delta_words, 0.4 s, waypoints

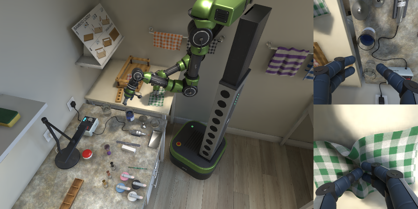R 4 1199 1226, -1 100 -3, -22 -3 -98, 0, tips 0 -14 144, 12 0 145, -12 -2 145. L -196 1034 1004, -22 95 23, -44 12 -89, 39, tips 0 29 146, 12 -28 147, -12 -28 147. Base. Camera 1219, 0 73 68, 100 0 0

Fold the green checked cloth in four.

R right 1 up 69 away 4 tipnear 3 cw 2 tipleft 3t500508496i500494497m500493497 L right 0 open 1t500499500i500500500m500500500 B500500500
